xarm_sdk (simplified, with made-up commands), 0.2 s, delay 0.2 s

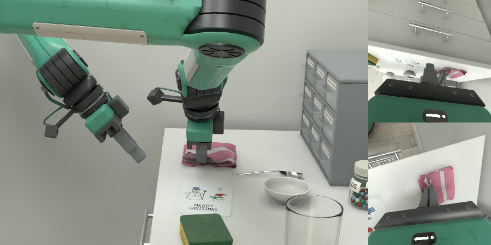R 648 -231 21, 35 28 -89, 68 57 45, 2. L 496 -208 52, 49 -43 -76, 67 74 0, 0. Camera -222 -1051 440, 68 68 -28, 71 -70 2
right.set_servo_cartesian([648.4, -230.8, 21.4, 153.1, 0.6, 129.6])
right.set_gripper_position(18)
left.set_servo_cartesian([496.2, -208.1, 51.9, 179.9, 40.6, 138.1])
left.set_gripper_position(0)

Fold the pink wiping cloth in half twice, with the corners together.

right.set_servo_cartesian([648.0, -231.9, 19.2, 153.0, 0.6, 129.6])
right.set_gripper_position(3)
left.set_servo_cartesian([496.1, -208.2, 51.9, 179.9, 40.7, 138.1])
left.set_gripper_position(3)
